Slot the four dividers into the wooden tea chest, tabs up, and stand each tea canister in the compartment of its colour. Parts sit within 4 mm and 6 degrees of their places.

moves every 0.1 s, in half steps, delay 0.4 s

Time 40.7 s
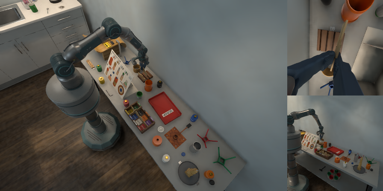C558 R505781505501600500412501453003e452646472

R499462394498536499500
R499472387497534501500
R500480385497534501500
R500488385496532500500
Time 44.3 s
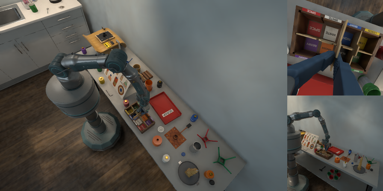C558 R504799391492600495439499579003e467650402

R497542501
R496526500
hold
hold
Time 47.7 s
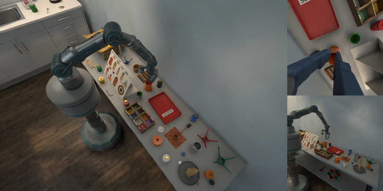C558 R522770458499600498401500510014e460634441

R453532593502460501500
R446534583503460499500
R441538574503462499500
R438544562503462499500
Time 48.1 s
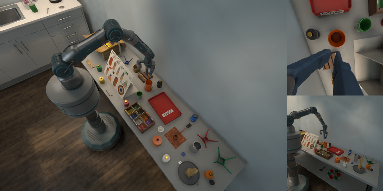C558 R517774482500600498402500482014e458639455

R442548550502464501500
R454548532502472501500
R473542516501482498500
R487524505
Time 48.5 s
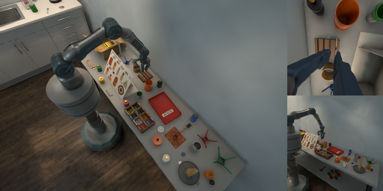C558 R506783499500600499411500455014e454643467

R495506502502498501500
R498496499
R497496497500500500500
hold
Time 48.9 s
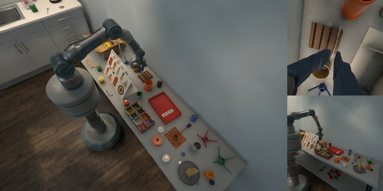C558 R499793505501600499420500440014e452649474

hold
R497520501
R497544501
R496562500
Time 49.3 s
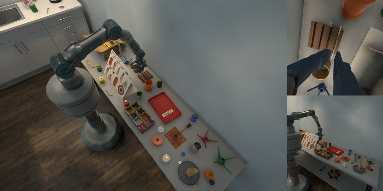C558 R499793505500600500420500439014e453650474

R500562500
R500552500
R502536501
R499516502
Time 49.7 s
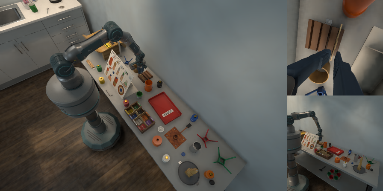C558 R499799505500600500420500439014e453654475

hold
hold
R498496499500500500486
hold
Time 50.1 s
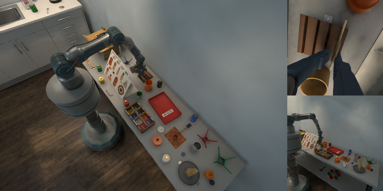C558 R499809505500600500420500439014e455664476

R498498499
hold
hold
hold
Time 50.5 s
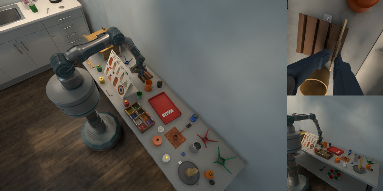C558 R499810505500600500420500439014e455665476

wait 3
R496474498
R498448499500502500500
R504416502500508500500
R509400504498516499500
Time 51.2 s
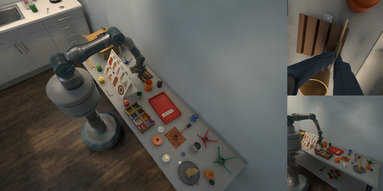C558 R499810505500600500420500439003e455665476

R520392505498524499500
R528398502498532499500
R531408486498536499500
R531420470496538498500
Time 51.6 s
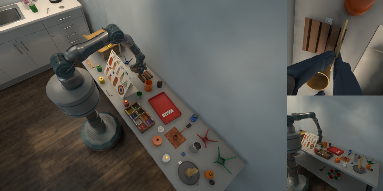C558 R500801505500600500419500441003e454657475

R529434447496538500500
R527446427497538501500
R525458408498536499500
R522468396496534498500
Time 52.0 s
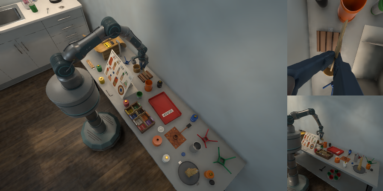C558 R505780505501600499408501460003e451643472

R518478389496532500500
R515484388497532501500
R514492385498530499500
R511496386498528499500
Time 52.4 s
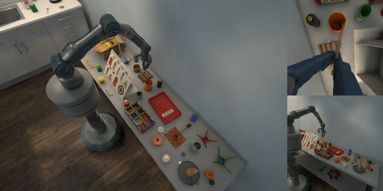C558 R512769491501600497401500486003e452635462

R509500385496528500500
R506504386496526500500
R503508384497526501500
R500512385498526499500
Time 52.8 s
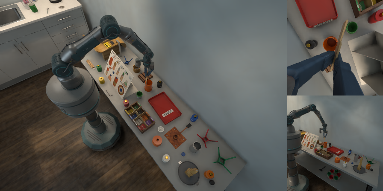C558 R516766468500600495400500509003e455630449

R499516387498526499500
R497518388497526501500
R495522387497526501500
R492524388498526499500
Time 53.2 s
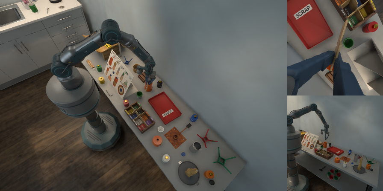C558 R517767444498600494404500528003e458629436

R491526390498528499500
R489530391497528501500
R489536391497528501500
R487540395498530499500
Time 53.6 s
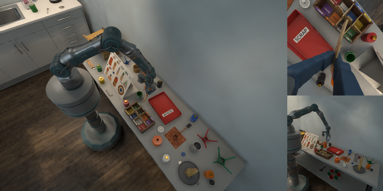C558 R517771420496600494411500546003e461632423

R486546401498530499500
R486550412498528499500
R489548438498520499500
R492540465498514499500
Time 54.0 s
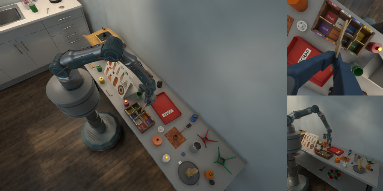C558 R516778398494600494423499563003e463637408

R496522489
R496506498
hold
hold
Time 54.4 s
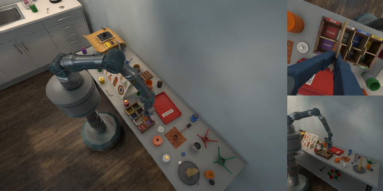C558 R514789380493600495436500577003e465647396

R499510497499500502500
R502524496500500504500
R501532498500500504500
R498526499
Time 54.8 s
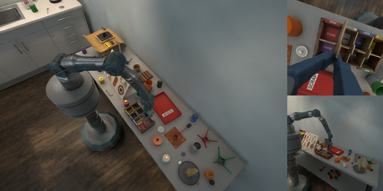C558 R513792378493600494439500579003e465649396

R497514503
R499504502501500498500
R497502501507500490500
R495508497513500482500
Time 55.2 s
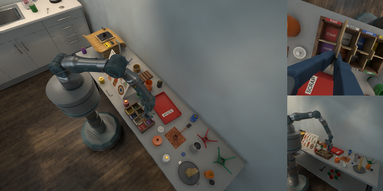C558 R514797378491599494439499579003e467654395

R495518496511500485500
R496530498504500495500
R497540501
R496542500
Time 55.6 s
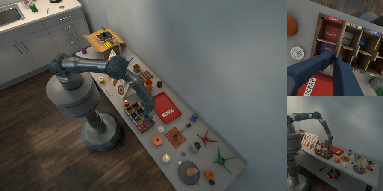C558 R514799378493600496439499579003e467656394

R496526498
hold
hold
hold
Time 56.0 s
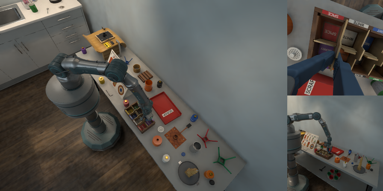C558 R514806378499600500439499579003e467660392

R497498501500500500510
R497498501500500500508
hold
hold
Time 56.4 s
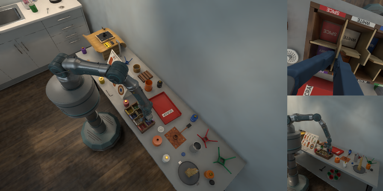C558 R514809378499600500439499579003e467663391

hold
hold
hold
hold
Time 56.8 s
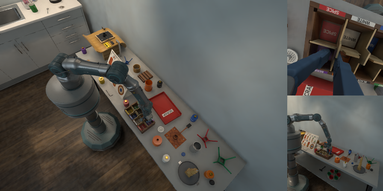C558 R514809378499600500439499579014e468663392

hold
hold
hold
hold
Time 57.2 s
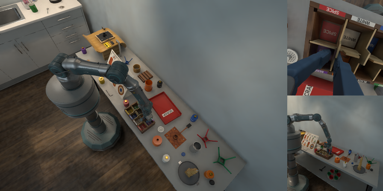C558 R514809378499600500439499579014e468663392

hold
hold
hold
R496472500
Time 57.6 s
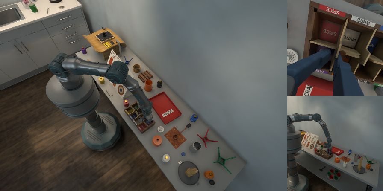C558 R514809378499600500439499579014e468663392

R496446500500500500519
R497422505499494502500
R499420513498486504500
R505434522496474505500
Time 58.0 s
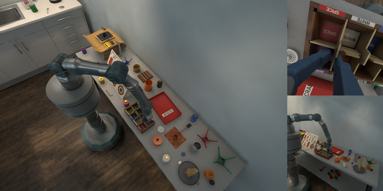C558 R514809378499600500439499579014e468663392

R507454532492466507500
R511470538490462507500
R512476541490462507500
R511480543490464507500
